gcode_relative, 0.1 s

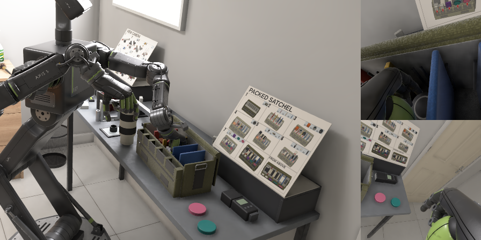R 421 -352 368, 17 3 -98, 97 17 17, 45, tips 15 6 124, 15 87 125, 6 44 74, -10 40 66, -21 39 60. L 540 18 73, 16 -11 -98, -33 -94 5, 32, tips 15 -14 124, 15 -77 125, 6 -44 69, -10 -40 61, -21 -39 55. Base. Camera 803 -1346 814, -18 91 -38, 96 25 12

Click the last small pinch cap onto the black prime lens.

T1 G91 G1 X0.0 Y0.0 Z0.0 A0.0 B0.0 C0.0 S45.1
T2 G91 G1 X-0.2 Y-0.2 Z0.6 A0.0 B0.0 C0.0 S16.6
T2 M100 (ring) 0.0 -0.1 -0.9
T2 M100 (little) -0.3 -0.1 -1.2
